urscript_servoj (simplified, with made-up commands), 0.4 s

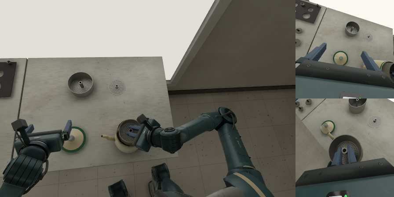R joints 61 28 -66 132 -134 87 47, 389 11 195, 46 44 -77, 69 -73 -1, 16. L joints 48 63 -28 128 -119 86 37, 479 269 271, 66 -13 -74, -20 -98 0, 110. Torso joints 355. Base. Camera 269 89 899, 30 -25 -92, -35 -93 14
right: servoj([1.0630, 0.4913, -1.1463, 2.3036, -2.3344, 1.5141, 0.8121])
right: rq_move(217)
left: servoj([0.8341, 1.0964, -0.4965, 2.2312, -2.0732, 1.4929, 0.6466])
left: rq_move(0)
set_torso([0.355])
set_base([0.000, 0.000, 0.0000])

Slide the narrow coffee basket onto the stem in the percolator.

right: servoj([0.9742, 0.5285, -1.2427, 2.2797, -2.4688, 1.4049, 0.8028])
right: rq_move(255)
